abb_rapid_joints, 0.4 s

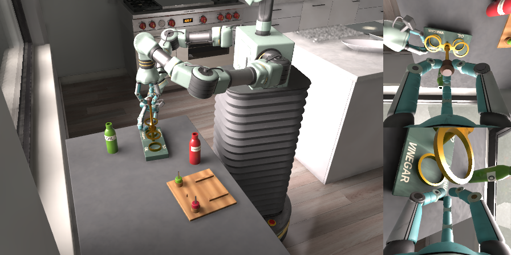R joints 88 22 -117 94 -146 22 -70, 590 52 42, 43 64 -63, 90 -22 39, 9, tips 0 -12 146, 11 6 147, -11 7 147. L joints 96 27 -78 82 -136 134 139, 552 148 231, 0 0 -100, -66 75 0, 21, tips 0 19 146, 16 -10 146, -15 -10 145. Torso joints 386. Base. Camera 623 1353 880, -17 -82 -55, -98 20 0
T_ROB_R: MoveAbsJ [87.8,22.0,-116.7,94.1,-146.2,21.7,-69.7], vmax, fine, tool0;
T_ROB_R: g_MoveTo 8.8;
T_ROB_R: Set_thumb [0.0,-12.2,146.1];
T_ROB_R: Set_index [10.9,5.9,146.6];
T_ROB_R: Set_middle [-10.6,6.8,147.0];
T_ROB_L: MoveAbsJ [96.3,26.6,-77.9,82.3,-135.8,133.7,139.0], vmax, fine, tool0;
T_ROB_L: g_MoveTo 21.4;
T_ROB_L: Set_thumb [0.0,19.1,145.7];
T_ROB_L: Set_index [16.1,-9.6,145.8];
T_ROB_L: Set_middle [-15.4,-9.6,145.2];
Set_torso [385.7];
Set_base [0.0,0.0,0.0];

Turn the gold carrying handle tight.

T_ROB_R: MoveAbsJ [87.5,21.8,-117.2,93.5,-146.1,21.8,-69.9], vmax, fine, tool0;
T_ROB_R: g_MoveTo 12.9;
T_ROB_R: Set_thumb [0.0,-18.1,149.2];
T_ROB_R: Set_index [11.2,6.0,146.7];
T_ROB_R: Set_middle [-10.5,6.8,147.1];
T_ROB_L: MoveAbsJ [101.7,27.1,-87.3,82.3,-124.0,123.5,82.8], vmax, fine, tool0;
T_ROB_L: g_MoveTo 24.0;
T_ROB_L: Set_thumb [0.0,-12.0,125.7];
T_ROB_L: Set_index [-21.9,12.4,112.8];
T_ROB_L: Set_middle [20.7,12.4,114.2];
